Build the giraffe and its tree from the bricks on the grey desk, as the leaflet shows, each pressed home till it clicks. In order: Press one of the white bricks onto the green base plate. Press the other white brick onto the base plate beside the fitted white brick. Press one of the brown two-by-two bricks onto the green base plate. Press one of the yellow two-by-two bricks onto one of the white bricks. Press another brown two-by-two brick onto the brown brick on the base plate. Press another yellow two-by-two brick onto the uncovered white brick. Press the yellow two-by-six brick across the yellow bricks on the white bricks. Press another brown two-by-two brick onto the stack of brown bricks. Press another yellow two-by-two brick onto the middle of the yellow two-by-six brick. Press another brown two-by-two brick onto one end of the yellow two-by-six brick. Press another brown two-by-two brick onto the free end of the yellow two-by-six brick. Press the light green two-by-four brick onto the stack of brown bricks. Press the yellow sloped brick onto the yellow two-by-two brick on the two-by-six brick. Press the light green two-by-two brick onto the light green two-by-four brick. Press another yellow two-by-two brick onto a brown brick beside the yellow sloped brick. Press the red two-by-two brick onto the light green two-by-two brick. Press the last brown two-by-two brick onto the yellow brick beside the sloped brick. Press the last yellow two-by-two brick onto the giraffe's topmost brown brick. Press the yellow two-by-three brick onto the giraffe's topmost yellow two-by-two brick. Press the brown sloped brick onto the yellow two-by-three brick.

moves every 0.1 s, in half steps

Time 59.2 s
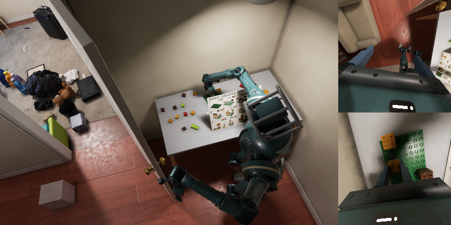C556 R541897559524597509534500406030e587806526 L477789324500600500521500598110e543747290

R498506500
hold
hold
hold
R498502500500498500500
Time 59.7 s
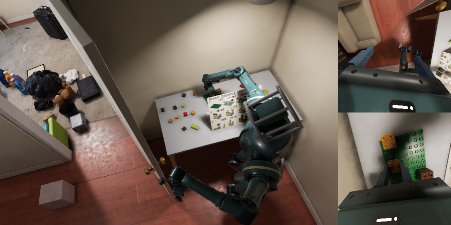C556 R541897559524597509534500406030e587806525 L478789324500600500521500598110e543747290

R498498500
hold
R500500500
R500504500
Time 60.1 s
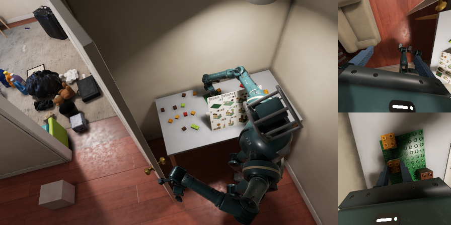C556 R541897559524597509534500406030e587806526 L477789324500600500521500598110e543747290

R500506500
hold
R500504500
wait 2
R502512500
R502518500
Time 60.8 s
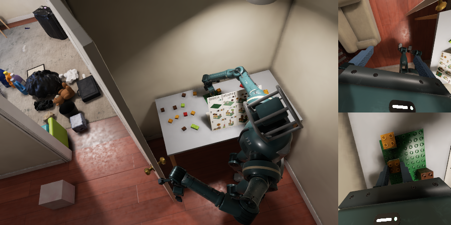C556 R541898559524597509534500406030e587807525 L478789324500600500521500598110e543747290

R502522500
R504524501
hold
hold
